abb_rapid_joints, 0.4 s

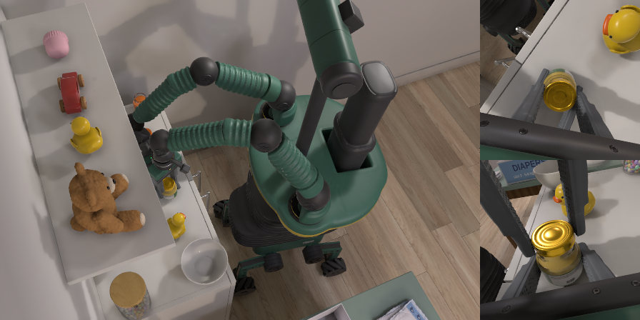R joints 8 55 14 78 45 78 -131, 507 19 823, -31 81 -50, 93 36 0, 58. L joints -30 30 -12 85 6 66 143, 508 17 877, 0 0 -100, 81 58 0, 49. Torso joints 484. Base. Camera 531 794 2361, -17 -48 -86, -97 22 6
T_ROB_R: MoveAbsJ [8.3,54.9,14.2,78.2,45.0,77.8,-130.9], vmax, fine, tool0;
T_ROB_R: g_MoveTo 58.0;
T_ROB_L: MoveAbsJ [-30.2,30.1,-11.7,84.8,6.5,65.7,142.9], vmax, fine, tool0;
T_ROB_L: g_MoveTo 49.1;
Set_torso [484.5];
Set_base [0.0,0.0,0.0];

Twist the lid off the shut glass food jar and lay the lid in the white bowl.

T_ROB_R: MoveAbsJ [8.3,54.9,14.2,78.2,44.9,78.0,-130.8], vmax, fine, tool0;
T_ROB_R: g_MoveTo 82.0;
T_ROB_L: MoveAbsJ [-30.5,29.8,-12.0,84.1,6.3,66.8,143.6], vmax, fine, tool0;
T_ROB_L: g_MoveTo 39.4;
Set_base [-0.1,-0.1,0.0];
